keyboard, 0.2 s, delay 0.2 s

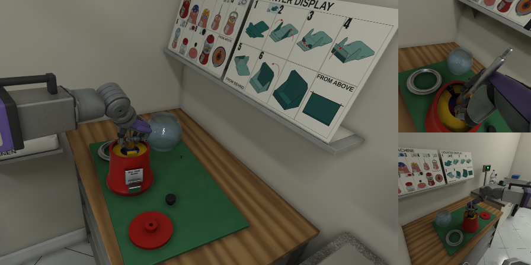R -169 471 693, -23 97 11, 60 6 80, 31, tips 15 24 122, 24 71 123, 7 70 123, -9 31 79, -18 32 70. Base. Camera 646, 6 51 86, 99 -12 0

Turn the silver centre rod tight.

> x6 thumb 0 4 0 index 0 -3 0 middle 0 -5 0
